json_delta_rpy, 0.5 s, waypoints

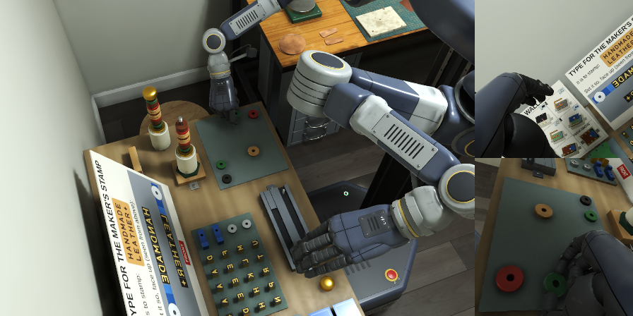R 356 -293 831, -25 11 -96, 41 91 0, 14, tips 17 26 106, 17 66 108, 7 43 66, -10 41 59, -22 40 53. L 421 319 1261, 25 -4 -97, -95 16 -26, 96, tips 15 12 123, 21 -106 124, 4 -106 125, -13 -107 122, -28 -104 102. Base. Camera 669 549 2022, -19 -50 -85, -94 35 0

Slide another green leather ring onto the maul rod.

{"right": {"position": {"x": 48.4, "y": 33.3, "z": 85.0}, "rotation": {"roll": 0.5, "pitch": 0.1, "yaw": -10.5}, "grip": 0.00, "thumb": {"thumb_x": 0.3, "thumb_y": 3.1, "thumb_z": -0.7}, "index": {"index_x": 1.0, "index_y": -4.7, "index_z": -1.1}, "middle": {"middle_x": 0.0, "middle_y": 0.7, "middle_z": -0.3}, "ring": {"ring_x": 0.0, "ring_y": 2.0, "ring_z": -1.0}, "little": {"little_x": 0.3, "little_y": 0.2, "little_z": -0.2}}, "left": {"position": {"x": -0.3, "y": 0.0, "z": 0.1}}, "base": {"forward": -0.1, "left": 0.0, "turn_left": 0.0}}
